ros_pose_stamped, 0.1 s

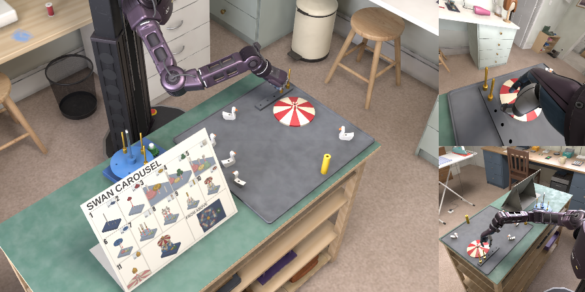R 581 -196 893, -1 38 -93, 100 -1 -1, 16, tips 13 19 105, 13 59 106, 5 37 62, -9 34 56, -18 33 50. Base. Camera 709 -1706 2197, -15 66 -74, 97 22 0
pose: {position: {x: 0.5806, y: -0.1963, z: 0.8931}, orientation: {x: -0.697, y: -0.691, z: -0.130, w: 0.140}}
gripper: {position: 0.0160}
thumb: {thumb_x: 0.0127, thumb_y: 0.0194, thumb_z: 0.1050}
index: {index_x: 0.0130, index_y: 0.0594, index_z: 0.1055}
middle: {middle_x: 0.0050, middle_y: 0.0368, middle_z: 0.0620}
ring: {ring_x: -0.0086, ring_y: 0.0337, ring_z: 0.0557}
little: {little_x: -0.0182, little_y: 0.0327, little_z: 0.0503}
base: {forward: 0.0000, left: 0.0000, turn_left: 0.000}

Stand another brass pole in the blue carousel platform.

pose: {position: {x: 0.5933, y: -0.1728, z: 0.8725}, orientation: {x: -0.699, y: -0.690, z: -0.135, w: 0.135}}
gripper: {position: 0.0159}
index: {index_x: 0.0129, index_y: 0.0593, index_z: 0.1055}
middle: {middle_x: 0.0048, middle_y: 0.0369, middle_z: 0.0618}
ring: {ring_x: -0.0086, ring_y: 0.0336, ring_z: 0.0557}
little: {little_x: -0.0179, little_y: 0.0327, little_z: 0.0503}
